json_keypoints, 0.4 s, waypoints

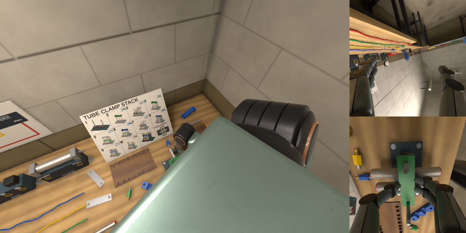R 264 -275 82, 1 5 -100, -95 33 1, 26, tips 0 -23 144, 12 20 146, -12 20 146. L 302 502 133, 63 72 -29, -65 69 30, 126, tips 0 75 145, 12 -74 147, -12 -74 147. Base. Head -47 54. Camera 100 -53 824, 40 -43 -81, -73 -68 0
{"right": {"points": [263.2, -280.7, 202.1, 286.0, -282.6, 82.1, 242.5, -267.6, 82.4], "thumb": [0.0, -23.0, 144.4], "index": [11.5, 20.2, 146.2], "middle": [-11.5, 20.0, 146.3]}, "left": {"points": [226.1, 415.8, 168.4, 254.0, 552.9, 155.2, 349.6, 451.3, 111.6], "thumb": [0.0, 75.1, 145.4], "index": [11.5, -74.1, 146.5], "middle": [-11.5, -74.1, 146.5]}, "base": [0.0, 0.0, 0.000], "head": [-0.824, 0.943]}

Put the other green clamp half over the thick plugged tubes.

{"right": {"points": [263.1, -280.2, 198.3, 278.9, -279.7, 78.4, 249.6, -269.5, 78.6], "thumb": [0.0, -0.7, 135.7], "index": [11.5, 3.9, 139.8], "middle": [-11.5, 2.1, 140.3]}}
